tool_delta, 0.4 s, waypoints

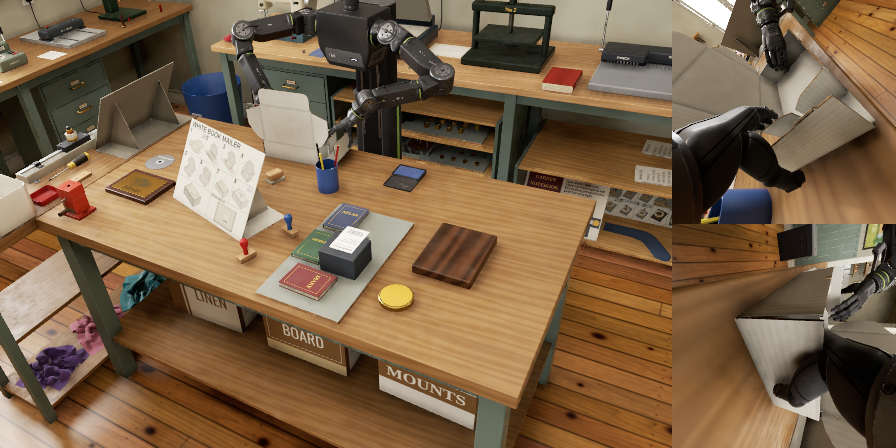R -332 1130 2172, -33 76 -57, 89 4 -46, 5, tips 7 25 103, 17 43 104, 4 43 104, -11 48 101, -23 44 91. L -60 1080 2028, -10 97 -23, 97 4 -23, 81, tips 13 -9 104, 20 -106 95, 3 -111 99, -12 -107 94, -28 -96 80. Base. Camera 1155, -4 58 81, 100 7 0

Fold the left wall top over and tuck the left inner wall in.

R502500504499498500495t500513496i500496498m500497499r500500500l500500500 L503508502545519501500t500500500i500500500m500500500r500500501l500500500 B500500500
